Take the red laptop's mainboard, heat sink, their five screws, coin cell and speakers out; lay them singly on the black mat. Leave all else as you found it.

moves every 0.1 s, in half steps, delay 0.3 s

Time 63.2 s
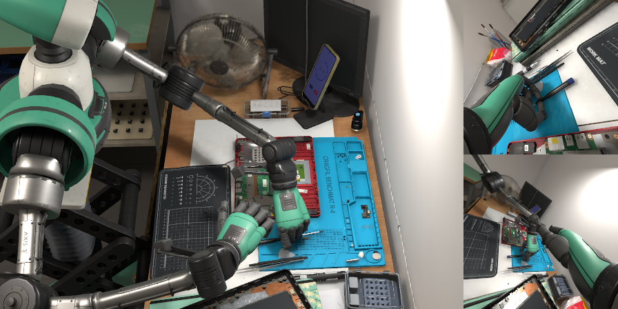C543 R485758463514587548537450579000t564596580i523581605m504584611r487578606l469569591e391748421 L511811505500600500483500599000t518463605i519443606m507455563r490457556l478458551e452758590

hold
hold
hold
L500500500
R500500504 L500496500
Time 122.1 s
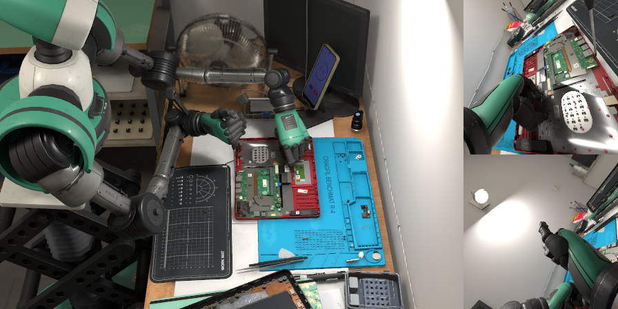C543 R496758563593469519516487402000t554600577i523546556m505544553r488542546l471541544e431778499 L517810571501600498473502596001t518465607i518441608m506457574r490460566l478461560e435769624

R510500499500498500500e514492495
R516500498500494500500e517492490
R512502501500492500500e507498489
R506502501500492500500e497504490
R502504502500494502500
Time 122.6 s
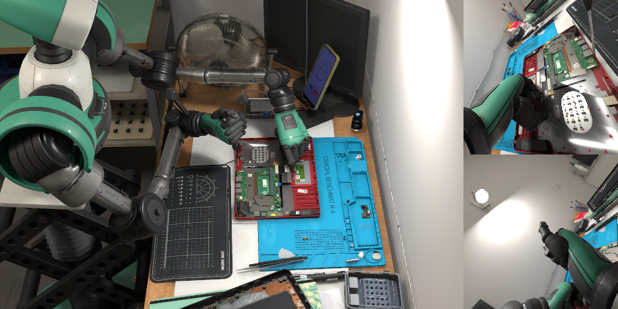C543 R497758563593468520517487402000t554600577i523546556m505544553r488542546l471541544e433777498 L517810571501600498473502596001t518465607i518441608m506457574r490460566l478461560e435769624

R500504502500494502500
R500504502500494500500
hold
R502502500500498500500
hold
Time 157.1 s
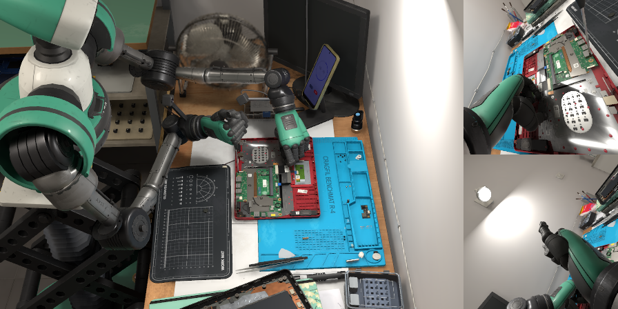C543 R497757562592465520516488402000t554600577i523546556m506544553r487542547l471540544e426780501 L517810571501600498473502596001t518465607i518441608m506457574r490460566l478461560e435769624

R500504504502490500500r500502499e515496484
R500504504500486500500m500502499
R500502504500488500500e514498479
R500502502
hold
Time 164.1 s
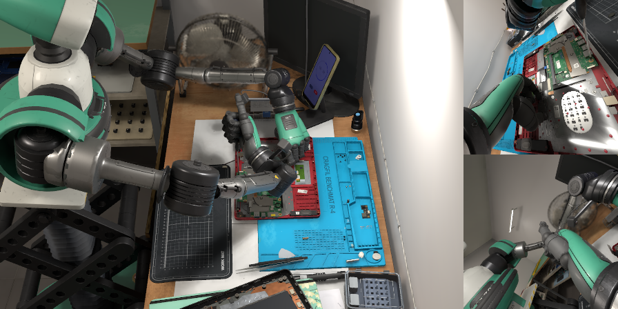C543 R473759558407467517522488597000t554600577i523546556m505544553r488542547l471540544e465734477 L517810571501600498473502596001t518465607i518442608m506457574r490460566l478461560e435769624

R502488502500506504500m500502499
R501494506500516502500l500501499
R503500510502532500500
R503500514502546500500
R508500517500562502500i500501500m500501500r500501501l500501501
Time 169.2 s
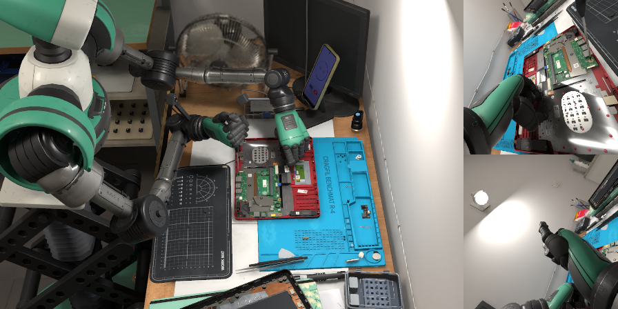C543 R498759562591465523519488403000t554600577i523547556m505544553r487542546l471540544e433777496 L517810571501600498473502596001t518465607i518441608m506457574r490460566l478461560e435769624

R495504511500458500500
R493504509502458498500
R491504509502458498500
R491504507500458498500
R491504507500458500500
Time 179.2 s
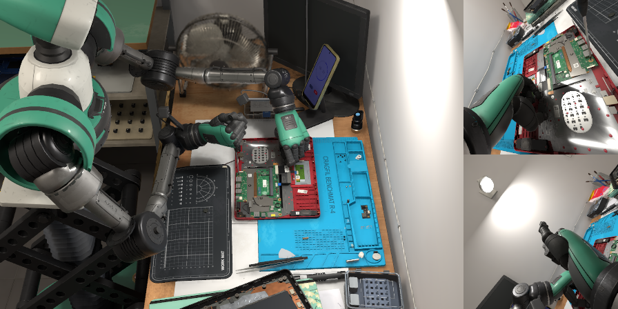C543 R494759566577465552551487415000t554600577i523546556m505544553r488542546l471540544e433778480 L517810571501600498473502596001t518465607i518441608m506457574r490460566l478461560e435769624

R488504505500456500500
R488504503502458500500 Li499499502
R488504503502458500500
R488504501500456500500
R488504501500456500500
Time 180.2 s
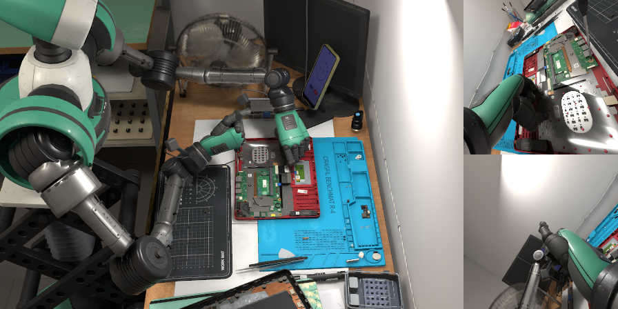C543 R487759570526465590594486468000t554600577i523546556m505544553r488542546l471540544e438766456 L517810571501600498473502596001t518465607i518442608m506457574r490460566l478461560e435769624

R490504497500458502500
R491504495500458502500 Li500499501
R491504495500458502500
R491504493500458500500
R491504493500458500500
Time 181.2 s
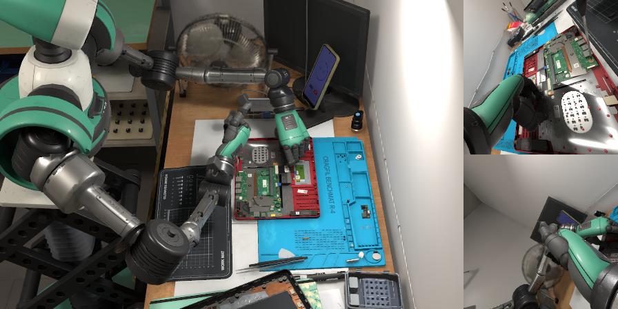C543 R478759567457465583590486541000t554600577i523546556m505544553r488542546l471540544e452743450 L517810571501600498473502596001t518465607i518441608m506457574r490460566l478461560e435769624

R495502490500458500500
R495502488500458500500
R497502488500458502500
R499504488500458502500
R499504490500458502500
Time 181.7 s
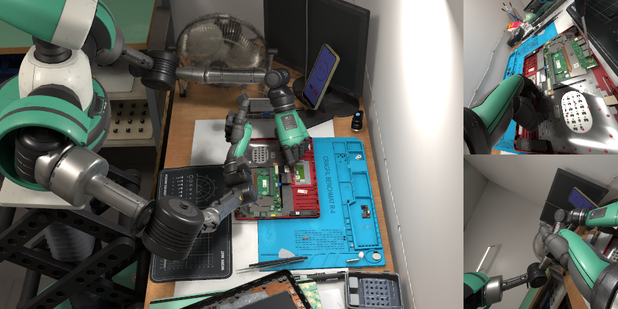C543 R475758563430465563570486570000t554600577i523546556m505544553r488542546l471540544e459735457 L517810571501600498473502596001t518465607i518441608m506457574r490460566l478461560e435769624

R499502490500458502500
R501502488500458502500 Li500498500
R501504490500462502500
R501504492500468502500
R499502494500480502500
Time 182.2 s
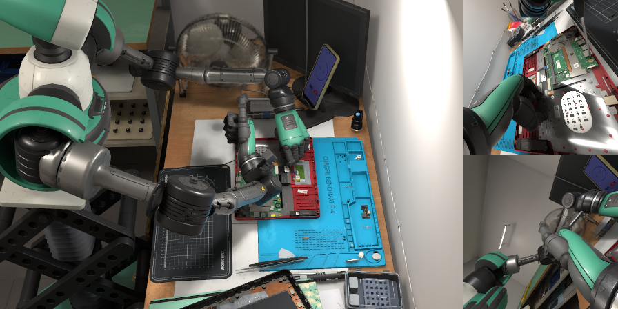C543 R474758559413465534540487591000t554600577i523546556m505544553r488542546l471540544e464734470 L517810571501600498473502596001t518465607i518441608m506457574r490460566l478461560e435769624

R502502498500490502500 Li499499502
L498512500
hold
R500504500
R502498500500500500500 Li499499502
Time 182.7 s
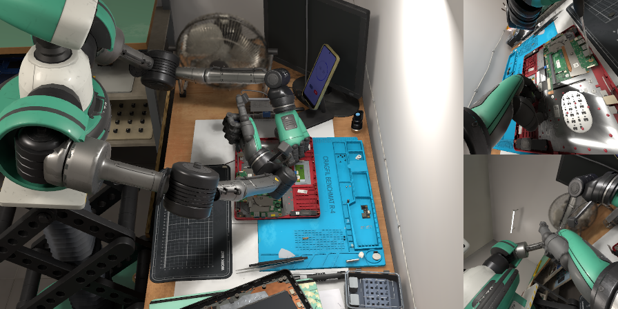C543 R474758557408465517522487597000t554600577i523546556m505544553r488542546l471540544e465735477 L517810571501600498473502596001t518465607i518441607m506457574r490460566l478461560e435769624

R500492500
R500488502500506502500
R501492506500514502500i500502499
R501498510500526502500m500502500
R501500514500542500500
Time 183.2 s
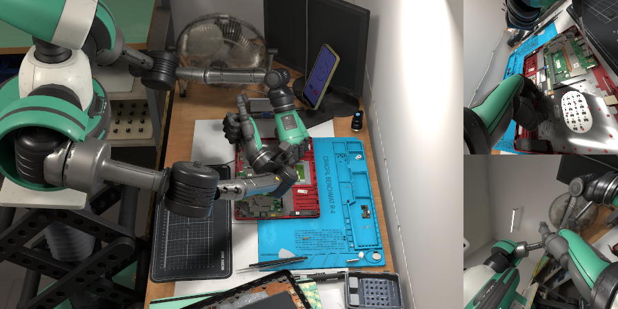C543 R474758557407466516522487597000t554600577i523546556m505544553r488542546l471540544e465734476 L517810571501600498473502596001t518465607i518441608m506457574r490460566l478461560e435769624

R506500518500560500500i500501500m500501500r500501502l500500502
R508500521500574500500 L498512502
R510498523498582500500i500501499e453528414
R514498523498586500500i500501499l500501501e444548425
R518498522498586500500i500502499m500502499r500502498l500501499e432572442
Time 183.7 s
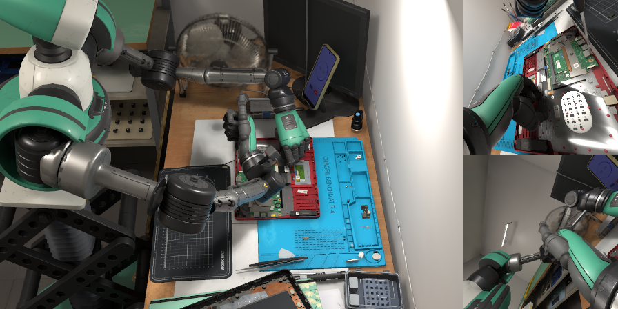C543 R474757562419465547554487583000t554600577i523546556m505544553r488542548l471540545e460735460 L517810571501600498473502596001t518465607i518441608m506457574r490460566l478461560e435769624

R520502518498584502500m500503499l500502497e422596464
R521498514500584502500e416606488
R523500510500586502500e417612514
R527498505500588500500r499502499e426606542
R528502503500588502500e438596564
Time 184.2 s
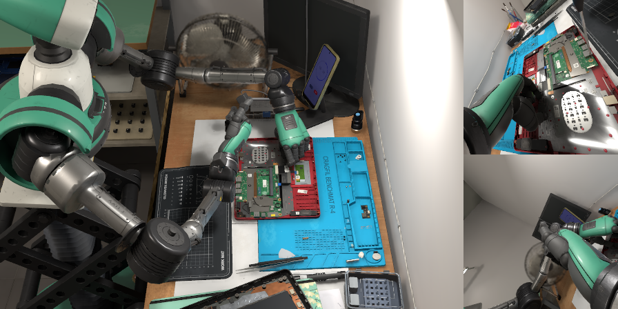C543 R480757569471465589596487526000t554600577i523546556m505544553r488542547l471540544e444753448 L517810571501600498473502596001t518465607i518441608m506457574r490460566l478461560e435769624

R530502499500590502500e450584587
R530504495500590504500e456574605
R527502489500590502500e460562619
R525502485500590502500e467548630
R522502484502590502500e473532635
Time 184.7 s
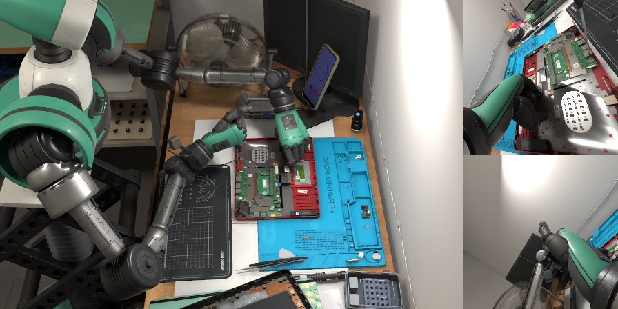C543 R489757569539465585588487454000t554600577i523546556m505544553r487542547l471540544e429776464 L517810571501600498473502596001t518465607i518441608m506457574r490460566l478461560e435769624

R520502482502590502500e484514638
R516502480500584502500e508492622
R512502481500572502500e532474597 Li500499501
R509500485502558502500e539466572
R503500490502542502500e535468551
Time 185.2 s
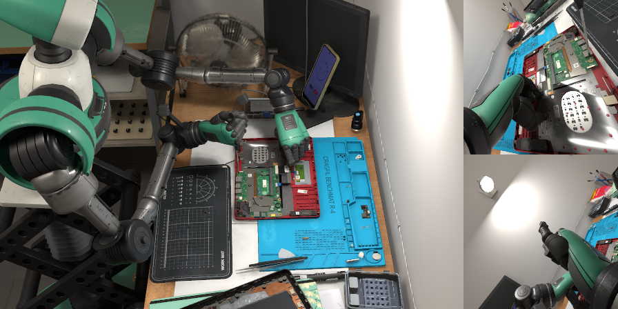C543 R496757563587465535533487406000t554600577i523546556m505544553r487542547l471540544e424782494 L517810571501600498473502596001t518465607i518441608m506457574r490460566l478461560e435769624

R502500496500522500500e527478525
R502502500500504500500
R500504502500490502500e513496485
R498504504500486502500 Li499500501
R500502504500488500500e514496480
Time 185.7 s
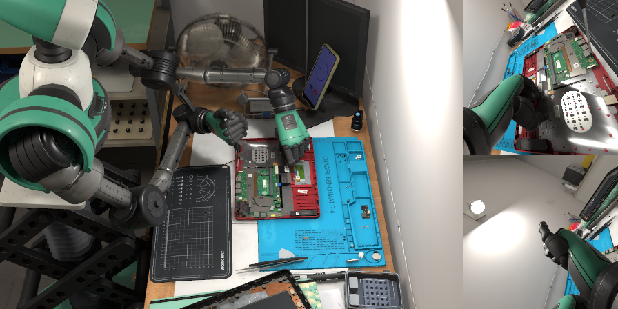C543 R498757559594465501497487401000t554600577i523546556m505544553r487542547l471540544e432776505 L517810571501600498473502596001t518465607i518441608m506457574r490460566l478461560e435769624

hold
hold
hold
R502500500
hold
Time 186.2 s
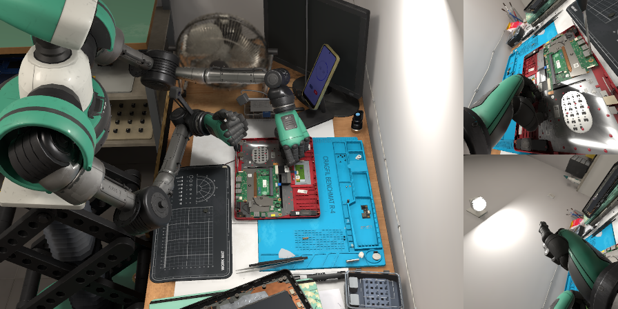C543 R497758560593465509505488401000t554600577i523546556m505544553r487542547l471540544e434775501 L517810571501600498473502596001t518465607i518441608m506457574r490460566l478461560e435769624

R502502500500498500500
R502504500500496500500
R504506500500492500500
R502506502500492500500
R502506502500494500500
R500504502500494500500 Li500499500
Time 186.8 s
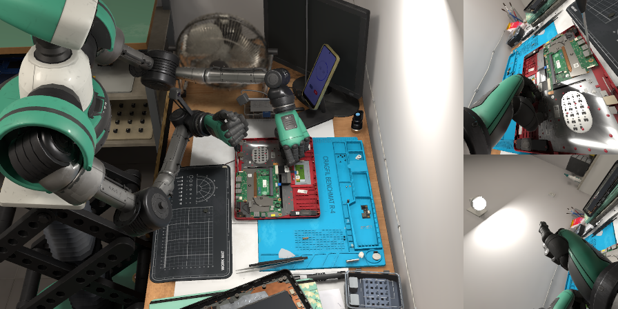C543 R498758560593465511508488401000t554600577i523546556m505544553r487542547l471540544e434776500 L517810571501600498473502596001t518465607i518441608m506457574r490460566l478461560e435769624

R500504502500494500500
R500504502500494500500
hold
hold
R502500500
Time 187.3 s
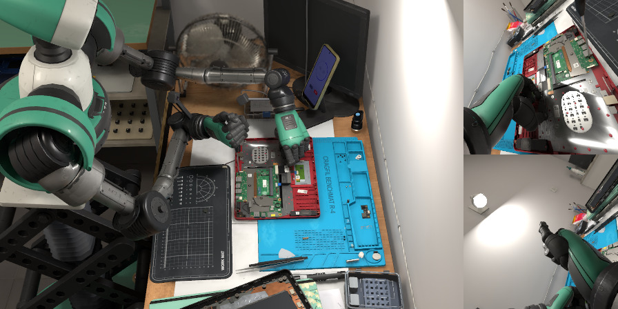C543 R497759561592465516513488402000t554600577i523546556m505544553r487542547l471540544e434776498 L517810571501600498473502596001t518465607i518441607m506457574r490460566l478461560e435769624

R502494500 Li499500502
R502492498500508500500
R502494498500514500500
R502498498500518500500
R502500496500514500500
R500500498500506500500
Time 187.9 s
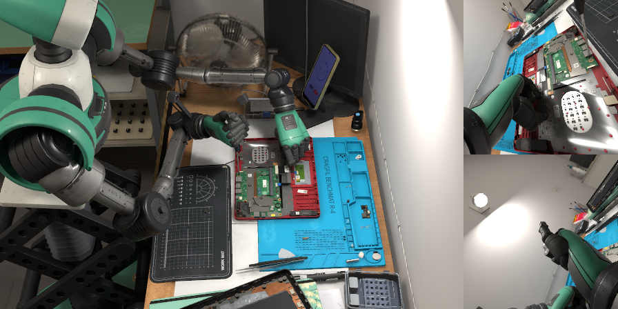C543 R498758560593465514510488401000t554600577i523546556m505544553r487542547l471540544e434776500 L517810571501600498473502596001t518465607i518441608m506457574r490460566l478461560e435769624

R500502502500496500500
R500502504500492500500
R502504502500492502500
R500504502500492502500
R500504502500492500500
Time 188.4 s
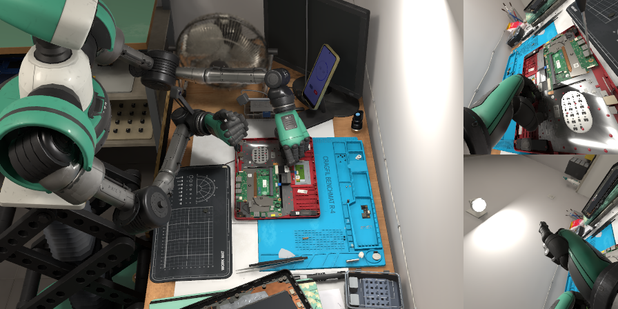C543 R498758560593465509505488401000t554600577i523546556m505544553r487542547l471540544e433776501 L517810571501600498473502596001t518465607i518441608m506457574r490460566l478461560e435769624

R500504502500494500500e505498491
R502504502500494500500
R502504502
R500504502500496500500
hold
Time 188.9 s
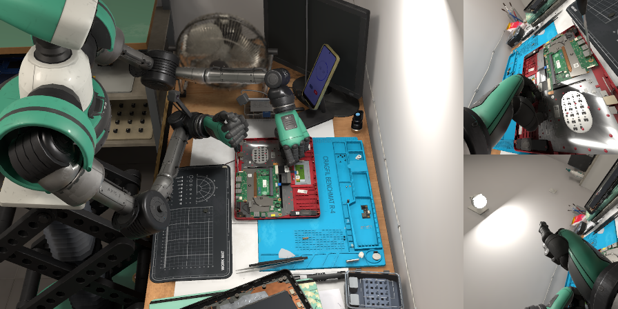C543 R497759561593465515511488401000t554600577i523546556m505544553r487542547l471540544e434776499 L517810571501600498473502596001t518465607i518441608m506457574r490460566l478461560e435769624

R502504500500498500500
hold
hold
hold
R502502502
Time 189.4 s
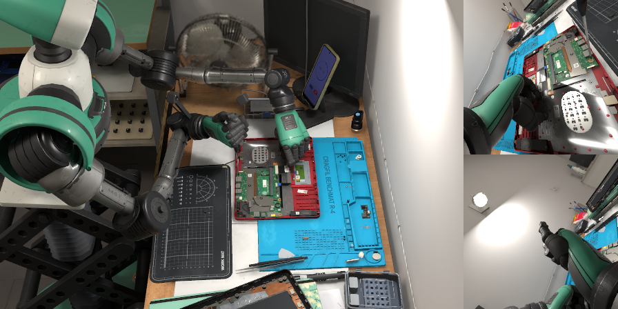C543 R497759561592465517514488402000t554600577i523546556m505544553r487542547l471540544e434776498 L517810571501600498473502596001t518465607i518441608m506457574r490460566l478461560e435769624

R504504502
R504504504500492500500
R500504504500482500500 Li499500500
R497502506500472498500
R495502509502464498500
R495504511502460498500 Li500500501
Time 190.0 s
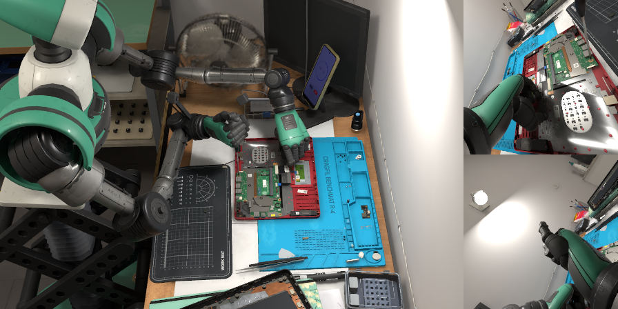C543 R498759562592466521517488402000t554600577i523546556m505544553r487542547l471540544e434776498 L517810571501600498473502596001t518465607i518441608m506457574r490460566l478461560e435769624

R493504511500458498500
R491504509500456498500
R491504509500456500500
R491504509500458500500
R491504509500458498500
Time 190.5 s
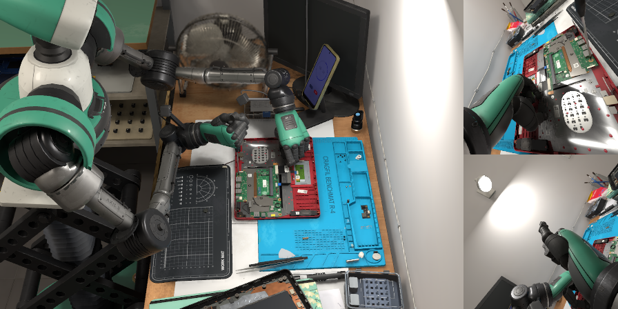C543 R495759566579466551551488415000t554600577i523546556m505544553r487542547l471540544e435776482 L517810571501600498473502596001t518465607i518441608m506457574r490460566l478461560e435769624

R489504507502458498500
R488504505502456500500
R488504505500456500500
R488504505500458500500
R488504503500458500500
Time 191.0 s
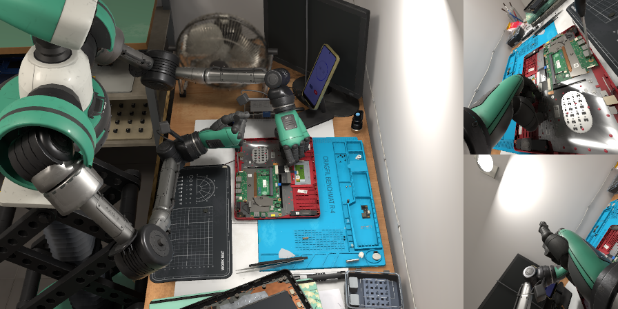C543 R492759568558465574575488435000t554600577i523546556m505544553r487542547l471540544e437773471 L517810571501600498473502596001t518465607i518441608m506457574r490460566l478461560e435769624

R488504501502456500500
R488504501502456500500
R488504501500458500500
R488504499500458500500
R488504499500458500500
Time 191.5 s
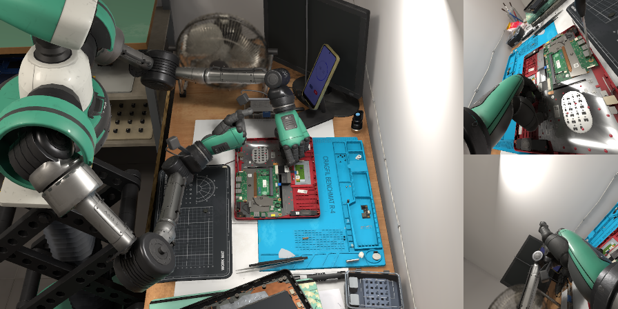C543 R488759570527465590594487467000t554600577i523546556m505544553r487542547l471540544e440765458 L517810571501600498473502596001t518465607i518441608m506457574r490460566l478461560e435769624

R488506497500456500500
R490506497500456502500
R489506495500458502500
R491504495500458502500
R489504493500458502500
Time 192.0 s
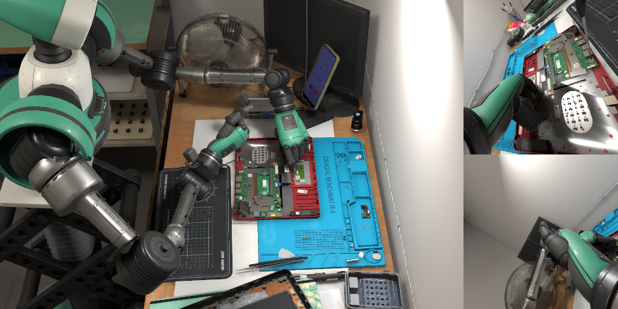C543 R483759570490466593599487506000t554600577i523546556m505544553r487542547l471540544e445754449 L517810571501600498473502596001t518465607i518441608m506457574r490460566l478461560e435769624

R491504493500458502500
R491506493500458500500
R491506493500456500500
R493504491500456502500
R493504491500458502500
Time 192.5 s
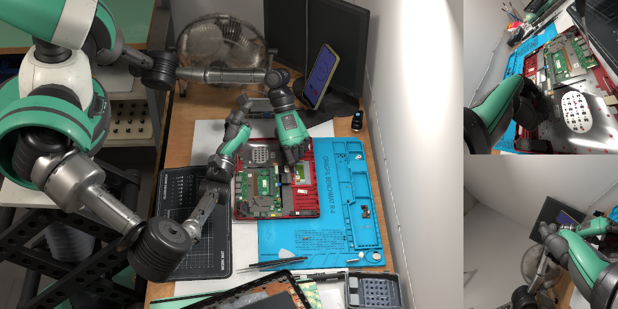C543 R479759568458466584591487540000t554600577i523546556m505544553r487542547l471540544e452743450 L517810571501600498473502596001t518465607i518441608m506457574r490460566l478461560e435769624

R495504490500458502500 Li499500501
R493506491500456502500
R495504488500456502500
R495504488500458502500
R497504488500458502500
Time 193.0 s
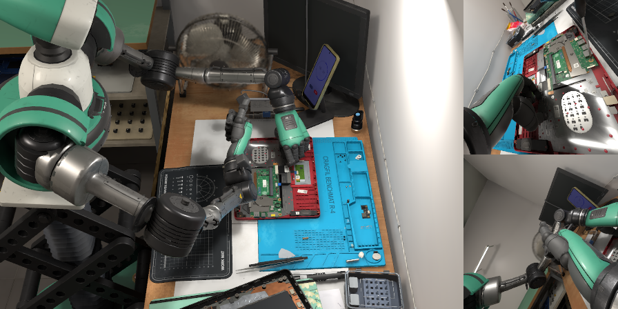C543 R475759565430466563570487570000t554600577i523546556m505544553r487542547l471540544e459735457 L517810571501600498473502596001t518465607i518441608m506457574r490460566l478461560e435769624

R497504488500456502500
R499504488500456502500
R499504488500458502500
R501504490500466502500
R501504492500474502500
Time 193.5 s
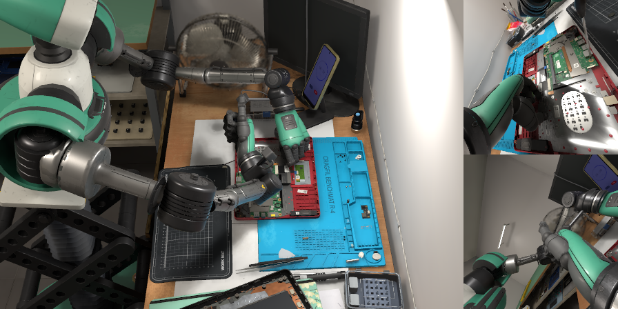C543 R473758560412466534540488591000t554600577i523546556m505544553r487542547l471540544e464733469 L517810571501600498473502596001t518465607i518441608m506457574r490460566l478461560e435769624

hold
R500504498500494502500
hold
hold
R502494500
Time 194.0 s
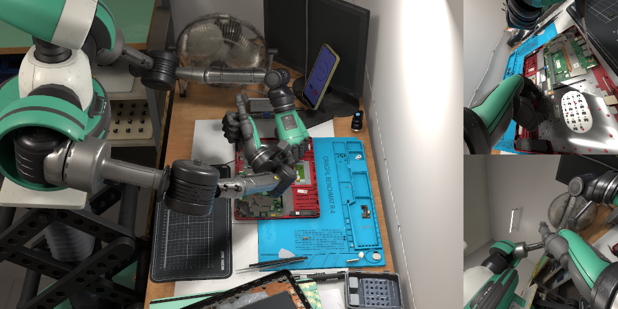C543 R473758558407466517523488597000t554600577i523546556m505544553r487542547l471541544e465734477 L517810571501600498473502596001t518465607i518441608m506457574r490460566l478461560e435769624

R502488502
R502490504500508502500
R503496506500520502500m500502499
R503498510500536502500
R506500516500550500500
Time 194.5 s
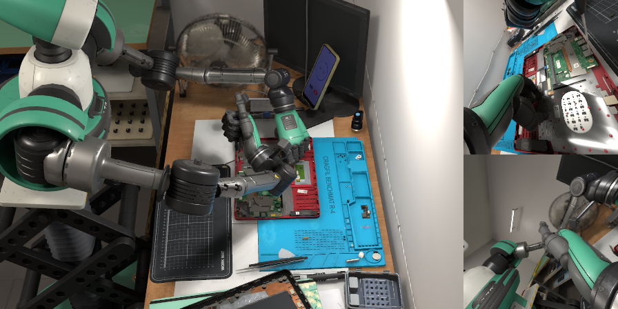C543 R473757558408466517523488597000t554600577i523546556m505544553r487542547l471540544e465733476 L517810571501600498473502596001t518465607i518442608m506457574r490460566l478461560e435769624

R508500519500566500500i500501500m500501500r500501502l500500502 Li500499501
R510500521500578500500e461520411
R514500521500586500500r500501501e449538417
R516500520500588500500l500501501
R520498518500588502500i501502498m500502499r500502498l500501499
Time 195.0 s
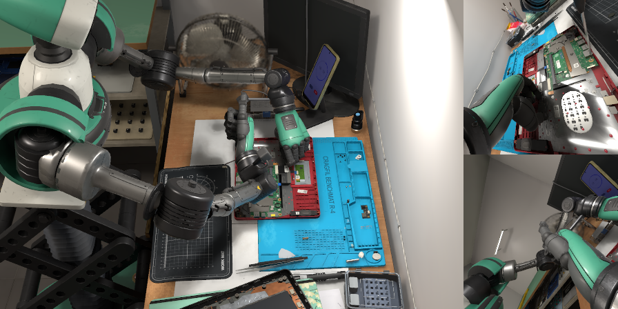C543 R475757564426465558565487575000t554600577i522546557m505544553r487542548l471540545e460734459 L517810571501600498473502596001t518465607i518441608m506457574r490460566l478461560e435769624

R521498514500588502500m500503499r500502497l499502497e419604472
R523498510500588500500e420608500 Li499499501
R525500508500588500500e429604529
R526502503500588502500e439598554
R530502499500590504500e449588577
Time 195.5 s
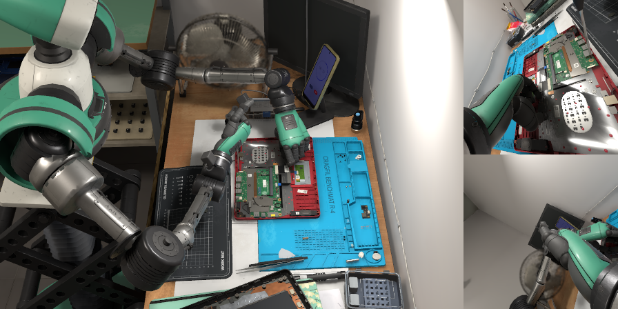C543 R482756569486464592599486510000t554600577i523546556m505544553r488542546l471541544e443755448 L517810571501600498473502596001t518465607i518441608m506457574r490460566l478461560e435769624

R530502495500592504500e457580597
R529502493500592502500e461568614
R525502489500590502500e466556626
R523502486502590502500e471538634
R520502482502590502500e477522635
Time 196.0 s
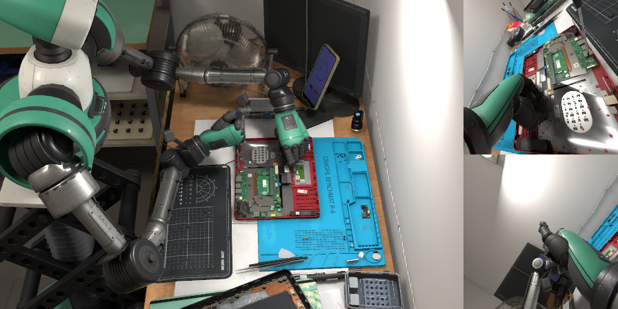C543 R491756568548465581583487445000t554600577i523546556m505544553r488542546l471540544e432773462 L517810571501600498473502596001t518465607i518441608m506457574r490460566l478461560e435769624

R518502480500588502500e497500629
R512502481500578502500e521480608
R508500483500564502500e537466585
R505500487502548502500e534468559 Li500500501
R501500492502530500500e520478540
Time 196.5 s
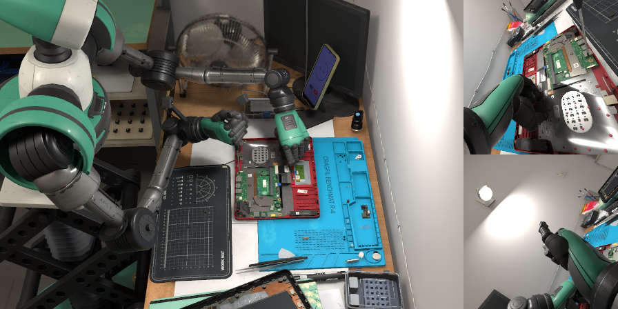C543 R497757562591465521518487402000t554600577i523546556m505544553r488542546l471540544e428780497 L517810571501600498473502596001t518465607i518441608m506457574r490460566l478461560e435769624

R502502498500510500500e509490513
R502500502500496500500m500502499l500501499e507496491
R500504504500488502500e506502481 Li499500501
R500506504500486502500
R500504502500490500500
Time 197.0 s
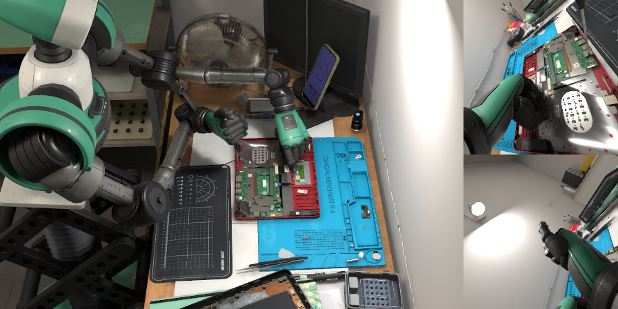C543 R498757559593464501497487401000t554600577i523546556m505544553r488542546l471540544e433775505 L517810571501600498473502596001t518465607i518441608m506457574r490460566l478461560e435769624

hold
hold
hold
R500502504500498500500
R501504506500494500500
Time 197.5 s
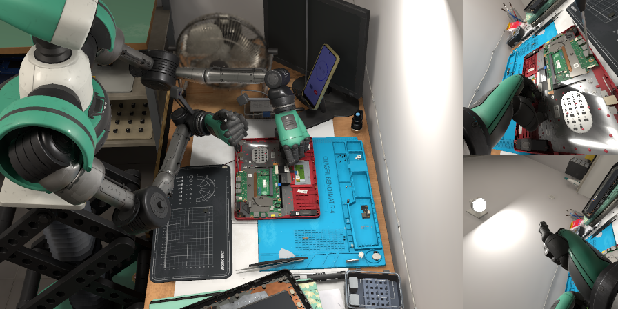C543 R497758560593465508503487401000t554600577i523546556m505544553r488542546l471540544e433776502 L517810571501600498473502596001t518465607i518441608m506457574r490460566l478461560e435769624

R501506506500492500500
R500506502500492500500
R500504502500494500500
R500504502500494500500
hold
R500504500500496500500
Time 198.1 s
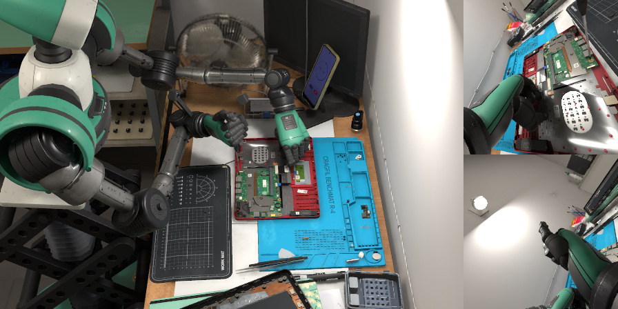C543 R497759561593464512508487401000t554600577i523546556m505544553r488542546l471540544e433776501 L517810571501600498473502596001t518465607i518441608m506457574r490460566l478461560e435769624

Ri500501500m500501500r500501502l500501502
Ri500501499
Rr500501501
Ri500501499l500501501
Ri500502498m500503499r500502498l500501497 Li500499500
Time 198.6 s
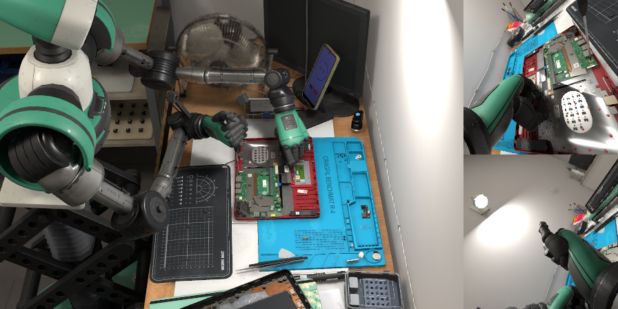C543 R497759561592465515512488401000t554600577i523546557m505544553r488542548l471540545e433776499 L517810571501600498473502596001t518465607i518441608m506457574r490460566l478461560e435769624

R502496500
R502492500
R504490498500508498500i500502499
R504492496500514500500m500502499
R502496496500518500500
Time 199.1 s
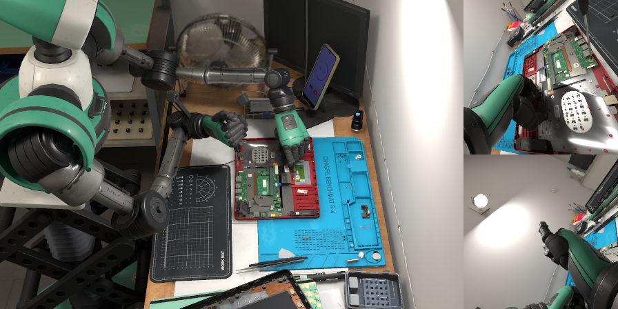C543 R497758561592465515512488401000t554600577i523546556m505544553r488542547l471540543e433776499 L517810571501600498473502596001t518465607i518441607m506457574r490460566l478461560e435769624

R502500496500514500500 Li499500502
R502502498500506500500
R502502500500496500500
R500502502500492500500
R500504502500492500500
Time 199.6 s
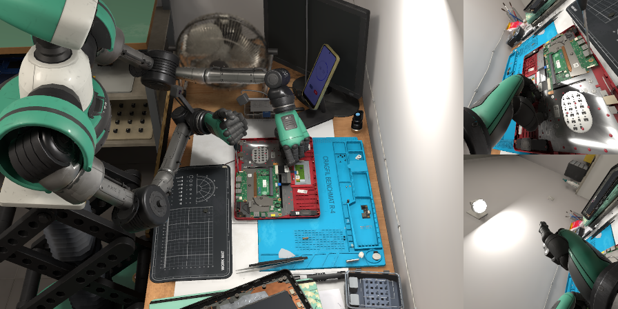C543 R497757560593464505501487401000t554600577i523546556m505544553r488542547l471540543e433776503 L517810571501600498473502596001t518465607i518441608m506457574r490460566l478461560e435769624

R500504502500492500500
R500504504500492500500
R500504504500494500500
R500504502500496500500
R500504500500494500500
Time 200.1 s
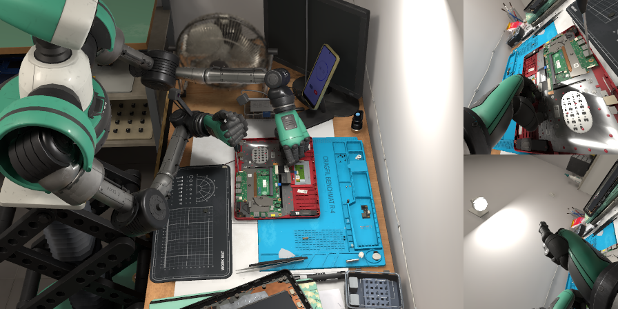C543 R497758560593464511507487401000t554600577i523546556m505544553r488542547l471540543e432776501 L517810571501600498473502596001t518465607i518441608m506457574r490460566l478461560e435769624

hold
hold
R502502502
hold
Ri500501500m500501500r500501502l500500502
